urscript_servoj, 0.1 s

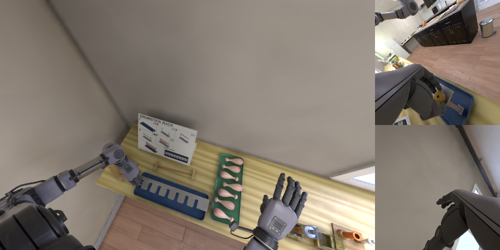R joints -25 3 138 164 14 -164, 447 -165 519, 89 -5 -45, 45 1 89, 96, tips 15 -12 123, 26 105 124, 5 106 125, -16 106 122, -40 102 103. L joints -28 47 104 80 -78 -102, 202 394 196, -1 1 -100, 23 97 1, 30, tips 15 -25 124, 22 -69 126, 5 -69 125, -12 -43 56, -28 -40 51. Torso joints 783. Base. Camera 218 38 1043, 45 30 -84, 55 -83 0
servoj([-0.4290, 0.0554, 2.4049, 2.8590, 0.2425, -2.8550]) # right
rq_move(0) # right
set_thumb([0.015, -0.012, 0.123]) # right
set_index([0.026, 0.105, 0.124]) # right
set_middle([0.005, 0.106, 0.125]) # right
set_ring([-0.016, 0.106, 0.122]) # right
set_little([-0.040, 0.102, 0.103]) # right
servoj([-0.4838, 0.8152, 1.8156, 1.3991, -1.3540, -1.7864]) # left
rq_move(176) # left
set_thumb([0.015, -0.025, 0.124]) # left
set_index([0.022, -0.069, 0.126]) # left
set_middle([0.005, -0.069, 0.125]) # left
set_ring([-0.012, -0.043, 0.056]) # left
set_little([-0.028, -0.040, 0.051]) # left
set_torso([0.783])
set_base([0.000, 0.000, 0.0000])

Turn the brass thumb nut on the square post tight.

servoj([-0.4295, 0.0535, 2.4057, 2.8568, 0.2426, -2.8555]) # right
servoj([-0.6777, 0.9420, 1.8762, 1.5299, -0.8817, -1.4641]) # left
rq_move(171) # left
set_thumb([0.015, -0.023, 0.124]) # left
set_index([0.022, -0.070, 0.126]) # left
set_ring([-0.012, -0.041, 0.060]) # left
set_little([-0.028, -0.039, 0.054]) # left
set_base([0.000, 0.000, -0.0001])
